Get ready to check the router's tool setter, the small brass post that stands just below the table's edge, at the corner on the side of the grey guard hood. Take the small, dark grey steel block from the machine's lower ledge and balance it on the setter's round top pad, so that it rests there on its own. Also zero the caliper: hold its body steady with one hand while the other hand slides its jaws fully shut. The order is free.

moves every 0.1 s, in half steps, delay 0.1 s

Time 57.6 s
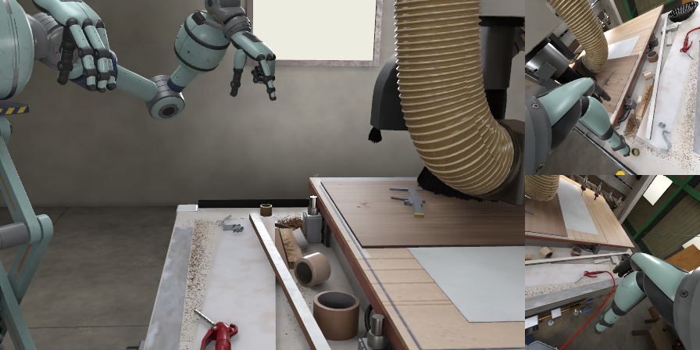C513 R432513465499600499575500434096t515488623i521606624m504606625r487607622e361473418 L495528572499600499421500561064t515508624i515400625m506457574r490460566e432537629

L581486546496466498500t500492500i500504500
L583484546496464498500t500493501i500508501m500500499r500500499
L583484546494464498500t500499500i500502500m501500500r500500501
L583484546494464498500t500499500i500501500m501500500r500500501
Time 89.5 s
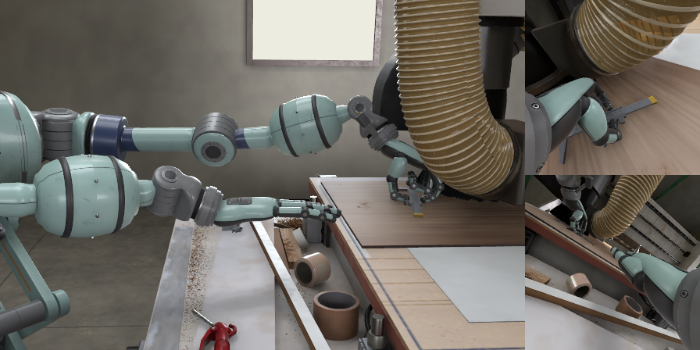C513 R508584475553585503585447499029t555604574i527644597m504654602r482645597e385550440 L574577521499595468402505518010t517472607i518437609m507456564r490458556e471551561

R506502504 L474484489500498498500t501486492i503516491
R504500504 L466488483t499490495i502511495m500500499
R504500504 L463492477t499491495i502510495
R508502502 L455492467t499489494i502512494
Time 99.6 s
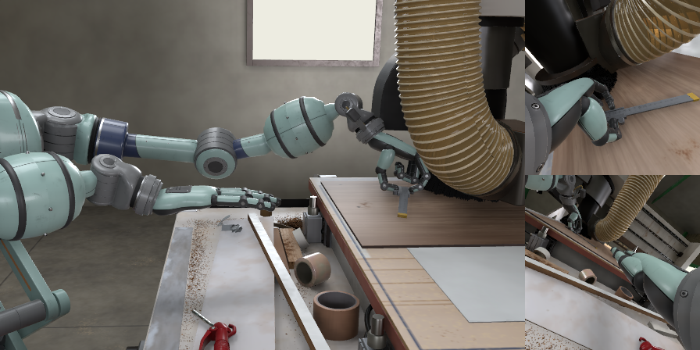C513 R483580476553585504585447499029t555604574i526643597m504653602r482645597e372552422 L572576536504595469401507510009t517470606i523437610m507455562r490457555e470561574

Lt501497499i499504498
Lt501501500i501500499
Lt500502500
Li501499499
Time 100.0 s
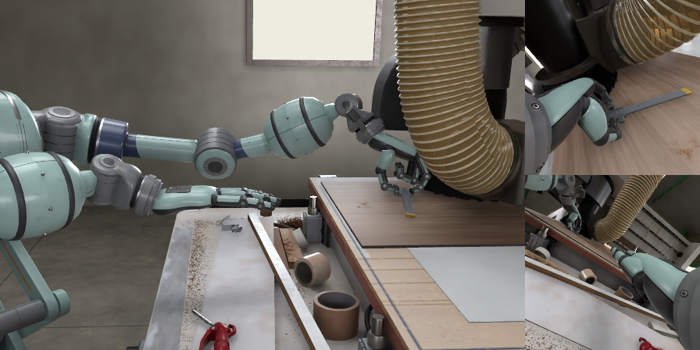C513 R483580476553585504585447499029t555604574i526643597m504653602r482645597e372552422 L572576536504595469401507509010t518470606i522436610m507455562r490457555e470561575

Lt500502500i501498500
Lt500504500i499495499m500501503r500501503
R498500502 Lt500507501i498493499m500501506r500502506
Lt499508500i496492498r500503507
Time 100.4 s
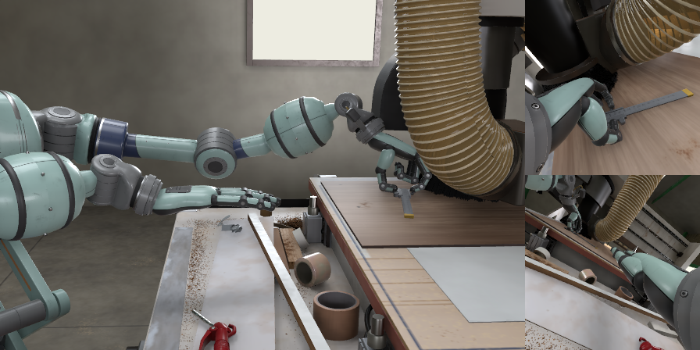C513 R483580476553585504585447499029t555604574i526643597m504653602r482645597e372552422 L572576536504595469401507509017t517475606i522431609m507456565r490458558e470561575

Lt499505500i495495499m500500506r500501506
Lt500501500m500500506r500500504
Li498500500m500500505r500500503
L494496502
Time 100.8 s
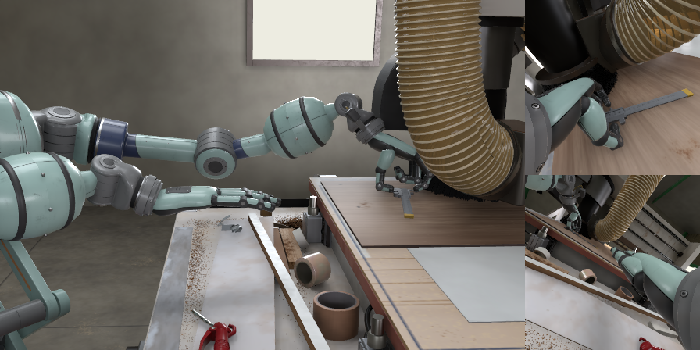C513 R483580476553585504585447499029t555604574i526643597m504653602r482645597e372552422 L572576536504595469401507510023t517480607i517426608m507456573r490460565e470561575

L494484502
L490470504m500500501
L478462511
L463462525
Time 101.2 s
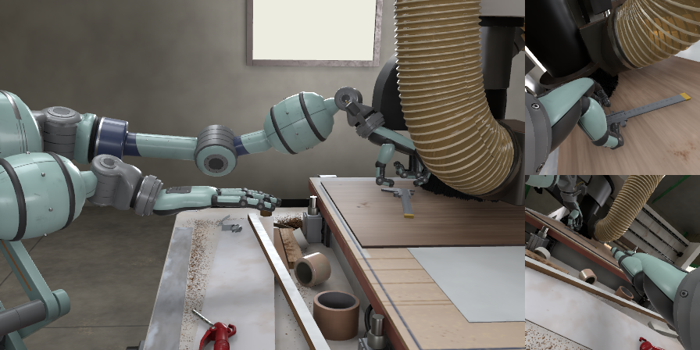C513 R483580476553585504585447499029t555604574i526643597m504653602r482645597e372552422 L570571537504595469401507510023t517479607i517427608m506456574r490460566e470560575

L445470539
L433476546
L431480544e485524556
L439482539
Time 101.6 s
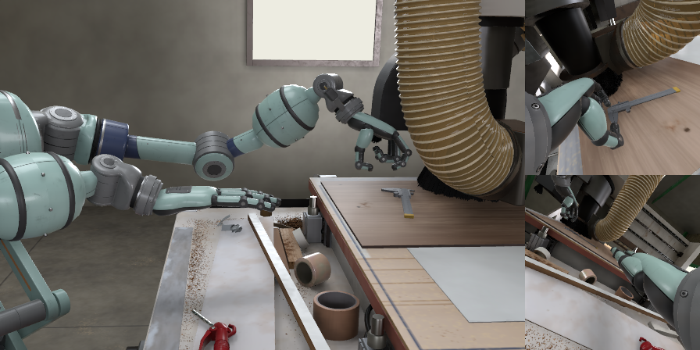C513 R483580477553585504585447499029t555604574i526643597m504653602r482645597e372552422 L558565545504595469401507509023t517479607i517427608m506456574r490460566e467566589

L451486531
L465490523
L482496514
hold
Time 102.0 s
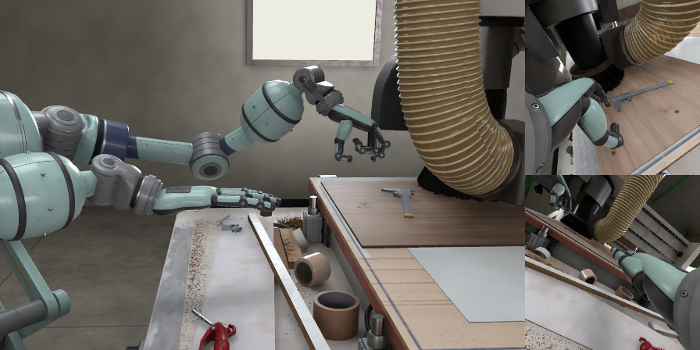C513 R483580477553585504585447499029t555604574i526643597m504653602r482645597e372552422 L551563550504595469401507509023t517479607i517427608m506456574r490460566e464568596

hold
hold
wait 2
L496502502
hold
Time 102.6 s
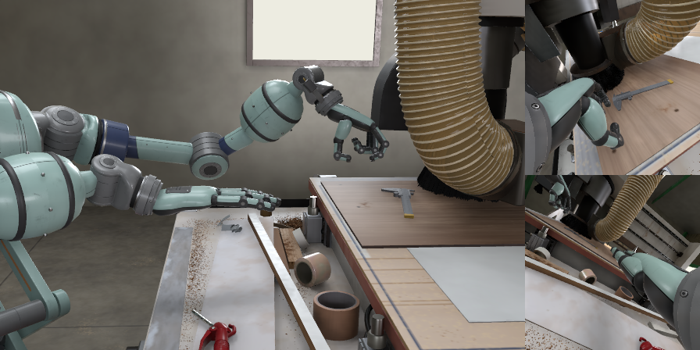C513 R483580476553585504585447499029t555604574i526643597m504653602r482645597e372552422 L551563550503595469401507510023t517479607i517427608m506456574r490460566e464568597

hold
hold
hold
hold
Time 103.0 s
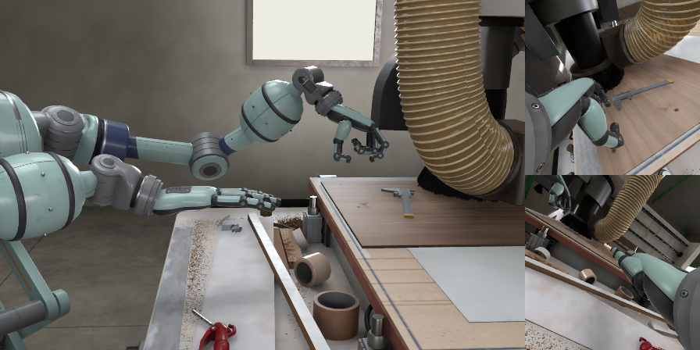C513 R483580476553585504585447499029t555604574i526643597m504653602r482645597e372552422 L551563550503595469401507509023t517479607i517427608m506456574r490460566e464568597

hold
hold
hold
hold
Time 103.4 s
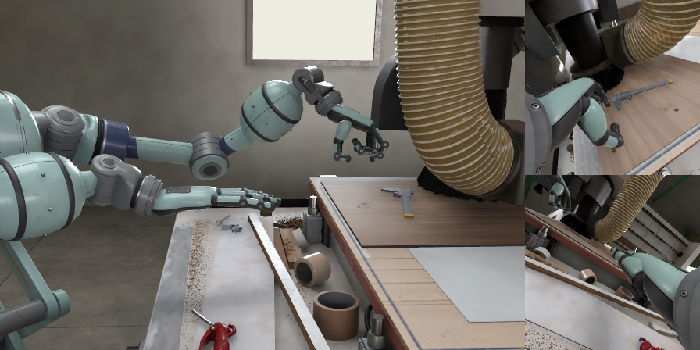C513 R483580476553585504585447499029t555604574i526643597m504653602r482645597e372552422 L551563550503595469401507509023t517479607i517427608m506456574r490460566e464568597

done
